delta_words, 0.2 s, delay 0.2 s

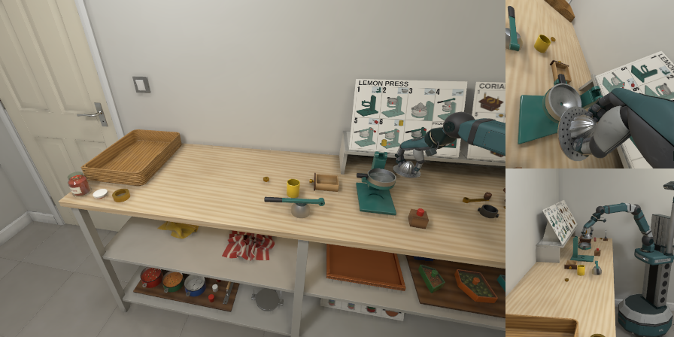R 540 544 857, 11 99 7, -45 -1 89, 38, tips 15 17 124, 21 72 125, 3 68 126. Base. Camera 725, -2 53 85, 100 3 0

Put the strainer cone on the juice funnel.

R left 64 down 15 away 25 ccw 6 tipright 1 close 15t499530492i500488497m501482493 B500500500
